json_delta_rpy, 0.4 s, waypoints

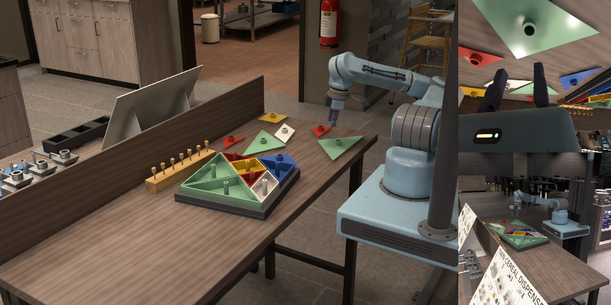R 398 -234 893, 11 8 -99, -57 82 0, 43. Base. Camera -274 1289 1530, 54 -74 -41, -82 -57 -4

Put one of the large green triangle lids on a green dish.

{"arm": {"position": {"x": -27.9, "y": -0.1, "z": -49.0}, "rotation": {"roll": -10.6, "pitch": 14.6, "yaw": 7.0}, "grip": 0.84}, "base": {"forward": 0.0, "left": -0.1, "turn_left": 0.0}}
